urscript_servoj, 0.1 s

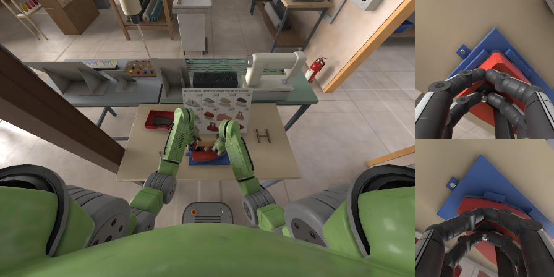R joints -17 -16 40 84 138 127 20, 443 -73 89, 8 7 -99, -68 73 0, 0, tips 18 -6 144, 18 5 144, -18 10 146, -18 -10 147. L joints -13 -4 40 68 133 138 -85, 469 85 89, -9 -8 -99, 69 -73 -1, 0, tips 18 8 146, 18 -6 146, -18 -11 147, -18 11 146. Torso joints 848. Base. Head 0 60. Camera 100 0 827, 50 0 -87, 0 -100 0
servoj([-0.3012, -0.2790, 0.6944, 1.4595, 2.4035, 2.2138, 0.3478]) # right
rq_move(255) # right
set_thumb([0.018, -0.006, 0.144]) # right
set_index([0.018, 0.005, 0.144]) # right
set_middle([-0.018, 0.010, 0.146]) # right
set_ring([-0.018, -0.010, 0.147]) # right
servoj([-0.2226, -0.0700, 0.6917, 1.1938, 2.3227, 2.4142, -1.4842]) # left
rq_move(255) # left
set_thumb([0.018, 0.008, 0.146]) # left
set_index([0.018, -0.006, 0.146]) # left
set_middle([-0.018, -0.011, 0.147]) # left
set_ring([-0.018, 0.011, 0.146]) # left
set_torso([0.848])
set_base([0.000, 0.000, 0.0000])
set_head([0.0008, 1.0494])

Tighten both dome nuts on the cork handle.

servoj([-0.3164, -0.2724, 0.6784, 1.4719, 2.3836, 2.2236, 0.5023]) # right
set_thumb([0.018, 0.012, 0.133]) # right
set_index([0.018, -0.021, 0.126]) # right
set_middle([-0.018, -0.022, 0.126]) # right
set_ring([-0.018, 0.024, 0.125]) # right
servoj([-0.2333, -0.0652, 0.7114, 1.1611, 2.3136, 2.4091, -1.6224]) # left
set_thumb([0.018, 0.009, 0.146]) # left
set_index([0.018, -0.006, 0.145]) # left
set_middle([-0.018, -0.007, 0.145]) # left
set_ring([-0.018, 0.008, 0.145]) # left
set_head([0.0011, 1.0471])
